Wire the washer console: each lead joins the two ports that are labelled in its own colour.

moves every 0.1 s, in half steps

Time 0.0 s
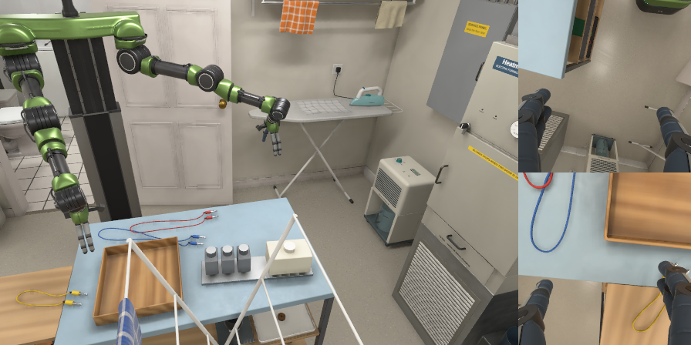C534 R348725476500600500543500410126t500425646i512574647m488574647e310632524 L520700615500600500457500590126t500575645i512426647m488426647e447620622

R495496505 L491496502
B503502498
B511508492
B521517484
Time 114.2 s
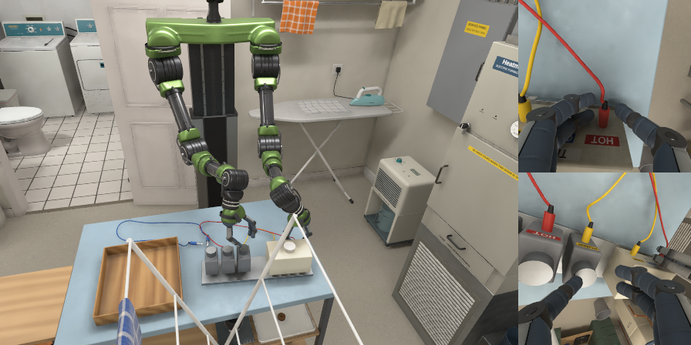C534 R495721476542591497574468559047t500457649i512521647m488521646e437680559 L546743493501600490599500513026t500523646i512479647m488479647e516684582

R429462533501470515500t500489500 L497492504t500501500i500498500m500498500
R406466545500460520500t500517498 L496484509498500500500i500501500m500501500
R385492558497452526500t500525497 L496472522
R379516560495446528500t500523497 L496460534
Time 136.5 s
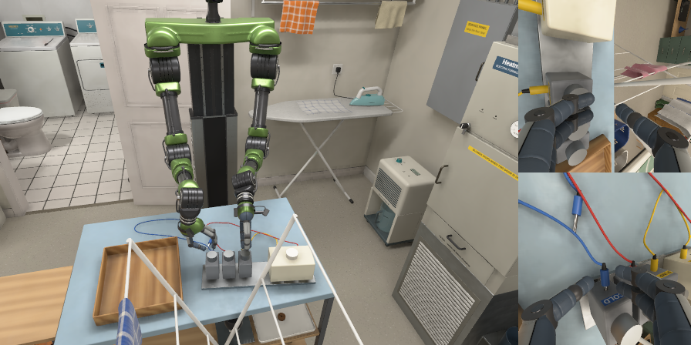C534 R459736478548588504587452509026t500478645i512521647m488521646e420685559 L496717461506582444508443418026t500522645i512479647m488479646e503691593

R509514504 L500516502
R511520504 L502518502
R513524505 L502518502
R513524505 L502514502
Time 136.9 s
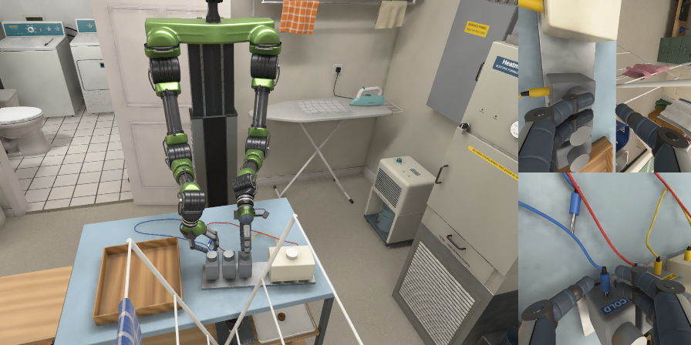C534 R461739478548588504587452509026t500478645i512521647m488521646e420685559 L496720461505582444508443418026t500522645i512479647m488479646e503691593

R513520505 L500508502
R512516502
L499500504
hold
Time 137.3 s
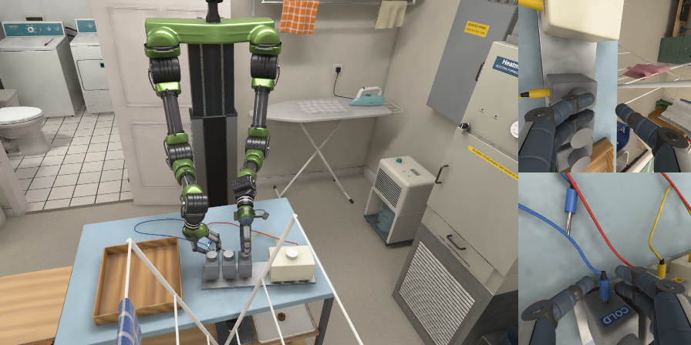C534 R463742478548588504587452509026t500478645i512521647m488521646e421685559 L496721461505582444508443418026t500522645i512479647m488479646e503691593

hold
hold
Rt500502500i500497500m500497500 L500502502
R500498500t500507498i500495499m500495499 L502508502
Rt500502500i500498500m500498500 L501516504
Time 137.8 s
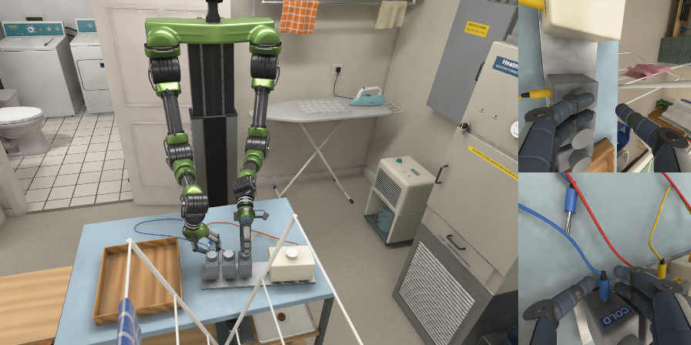C534 R463742478548588504587452509020t500481645i512518646m488518646e421685559 L496722461505582444508443418026t500522645i512479647m488479646e503691593

Rt500508497i500494498m500494498 L501520506
R500500502494502499500t500498501i500501500m500501500 L500524508
R499502504490506500500 L500524508
R501504506486508499500 L500526508m500498501
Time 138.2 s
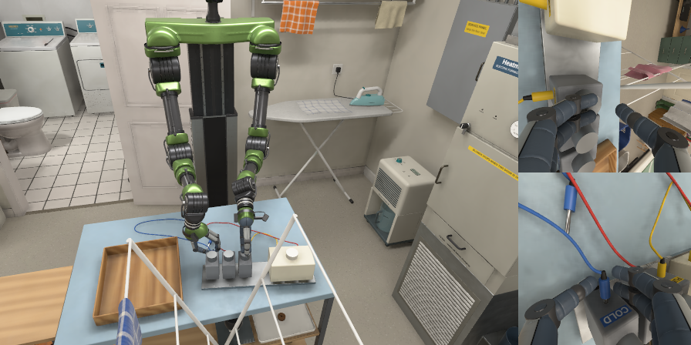C534 R463742478548588501587452509019t500481645i512518646m488518646e421686560 L496724462505582443508443418021t500522645i512484645m488484645e503691594

R501504506486508499500i500501501m500501501 L501526506i500495501
L501524504i500492502m500493502
R500500500494504499500 Li500490503m500490503
R500500500 Li500487504m500488504
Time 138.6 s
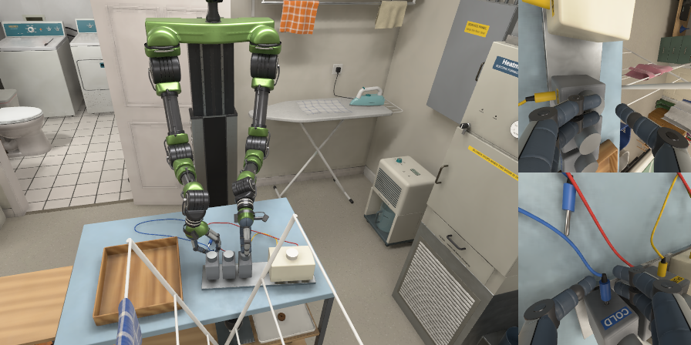C534 R463743479548587494587452509021t500480645i512519647m488518647e420688564 L496725463505582443508443418018t500522645i512487643m488487643e503692594

Rt500504500i500496500m500496500 Li500485505m500485505
Rt500505500i500495500m500495500 Li500483505m500484505
Rt500505500i500495500m500495500 Li500482506m500482506
Rt500505500i500494500m500495500 Li500480506m500481506
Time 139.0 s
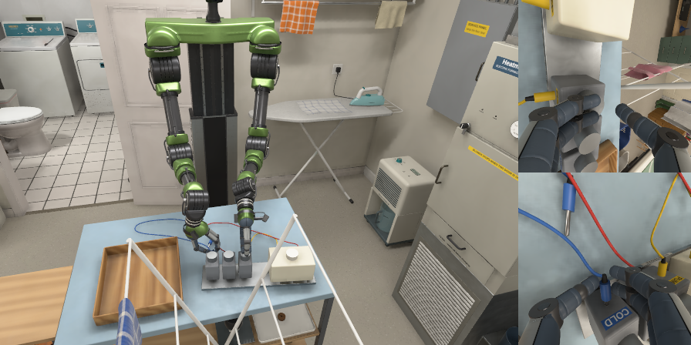C534 R463743479548587494587452509012t500485646i512514647m488514647e420688564 L496724462505582443508443419019t500522645i512486644m488486644e503691594

Rt500505500i500494500m500495500 Li500479506m500479506
Rt500501500i500494500m500499500 Li500478505m500478505
Rt500499500i500494500 Li500477505m500478505
Ri500494499m500500499 Li500476505m500477505
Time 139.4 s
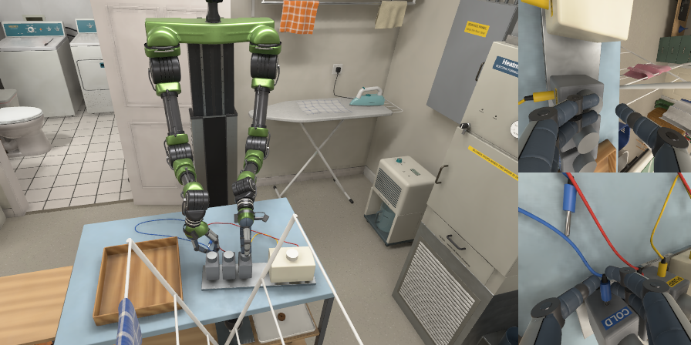C534 R463743479548587494587452509009t500485646i512509647m488514647e420688564 L496724462505582442508442419020t500522645i512485645m488485645e503691594

Rt500515493i500490495m500488495 Li500475505m500475505
Rt500528485i500481489m500478490 Li500474505m500474505
Rt500528485i500481489m500478490 Li500473504m500473504
Li500472504m500473504
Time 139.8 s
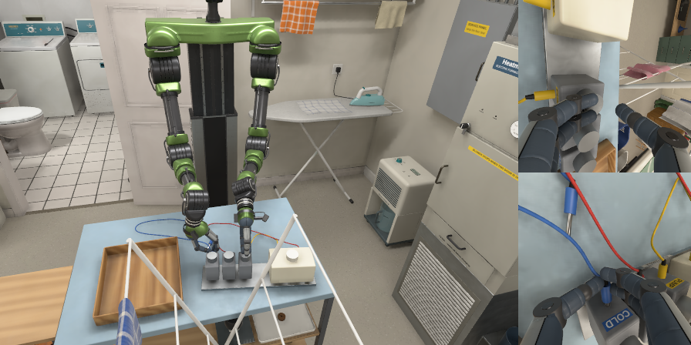C534 R463743479548587494587452509000t500491643i512501643m488513647e420689564 L496724462505581442508442419022t500522645i512483646m488483646e503691594

Rt500524486m500477489 Li500472504m500472504
Rt500522487m500477489 Li500472504
Rt500521488i500489494m500478490 Li500472504m500472504
hold
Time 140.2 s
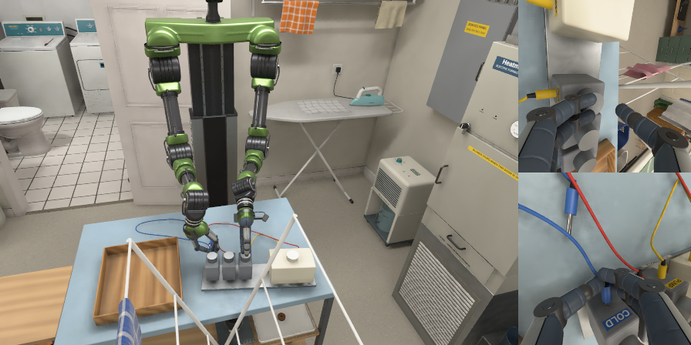C534 R463743479548587494587452509000t500492643i512501643m488513647e420688564 L496723462505581442508442419023t500522645i512482646m488482646e503691594

Li500471503
R500500498 Li500471503m500471503
R501500496t500524486i500486492m500475488 Li500471503
R501500494t500527483i500483490m500473486 Li500471503m500471503
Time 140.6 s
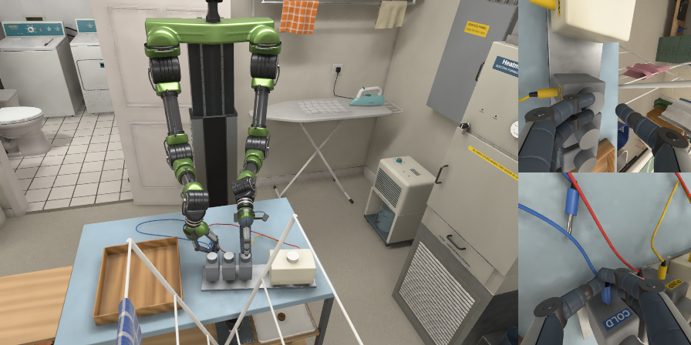C534 R463743478548587494587452509000t500492643i512501643m488513647e420688564 L496723462505581442508442419026t500522645i512479646m488480647e503691594

R501500492t500529480i500481488m500470484 Li500471503
R501500492
R502500490
R500500490i500482489
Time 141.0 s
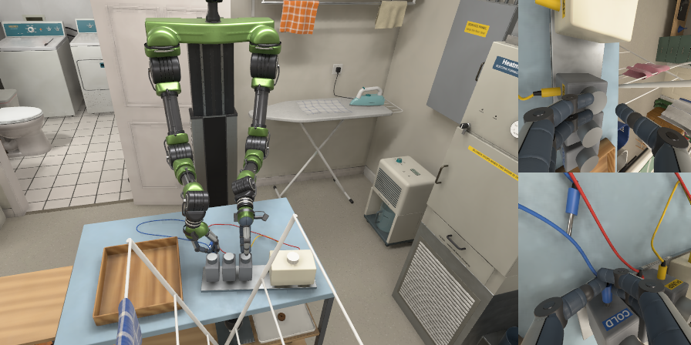C534 R463743477548587494587452509000t500493642i512500643m488513647e421688563 L496723462505581442508442419026t500522645i512478646m488479647e503691594

R500500490 Li500473503
R500500490
R502498490
R502498490
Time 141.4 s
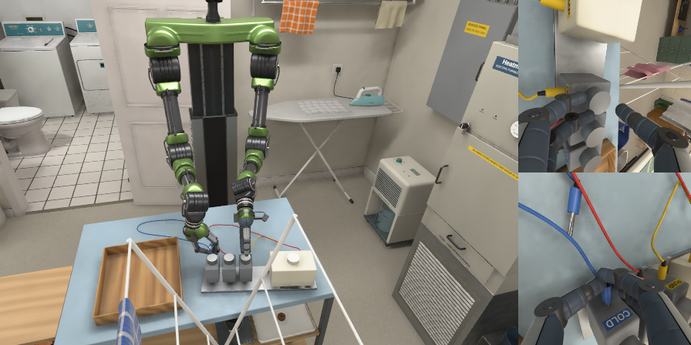C534 R463743476548587494587452509000t500494642i512500643m488513647e421687562 L496724462505581442508442419030t500522645i512469649m488481646e503691594

R502498490 Li500494501
R500500488 Li500518498m500467505
R500500488 Li500523497m500473504
R500498488 Li500518497m500498500
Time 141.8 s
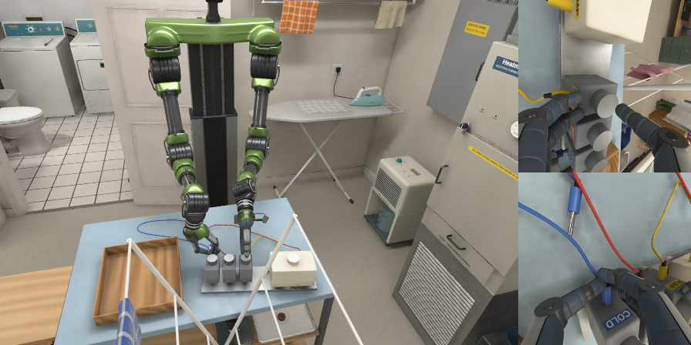C534 R463743476548587495587452509000t500494642i512500643m488514647e421686561 L496726463505582443509443418039t500522645i512466649m488467649e503692594

R501498486498500500500 Li500517497m500501500
R501498484 Li500518496m500502500
Li500518496m500502500
Li500519495m500503500
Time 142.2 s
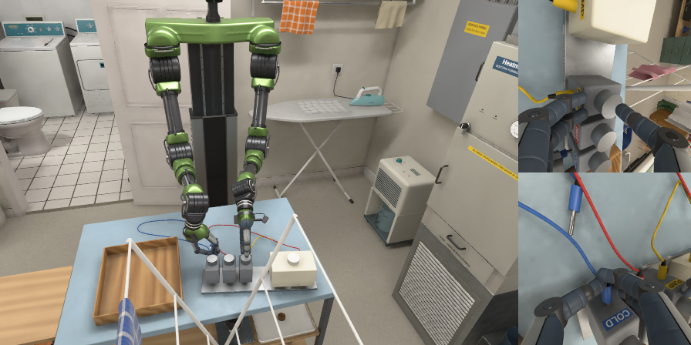C534 R463743475548587495587452509000t500494642i512500643m488513647e421686560 L496727464505583444509444418033t500522645i512471648m488473648e503692595

Li500519495m500503500
Li500520494m500504499
Li500521494m500503499
Li500521494m500503499
